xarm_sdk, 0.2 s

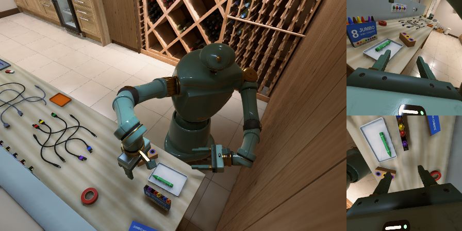R 615 -447 1019, 1 0 -100, 71 -70 1, 70. L 574 -205 926, -31 -92 -25, -95 32 -1, 70. Camera 954 -421 1658, -65 18 -74, 22 97 4
right.set_servo_cartesian([614.8, -447.3, 1019.5, 179.7, -0.3, 45.5])
right.set_gripper_position(544)
left.set_servo_cartesian([574.1, -205.3, 926.4, -178.7, -75.8, -109.8])
left.set_gripper_position(542)

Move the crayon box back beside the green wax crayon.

finish()
